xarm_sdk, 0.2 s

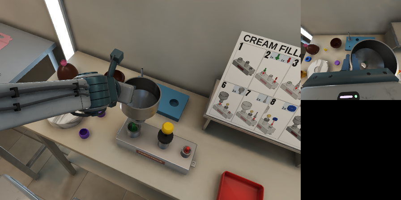R 536 12 273, 67 17 -72, 24 -97 -1, 7. Camera 219 -242 765, 53 26 -81, 51 -86 6
arm.set_servo_cartesian([535.7, 12.4, 273.3, -179.0, -43.8, 13.0])
arm.set_gripper_position(50)

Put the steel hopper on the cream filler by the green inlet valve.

arm.set_servo_cartesian([509.4, 18.6, 273.1, -179.7, -44.9, 14.2])
arm.set_gripper_position(0)
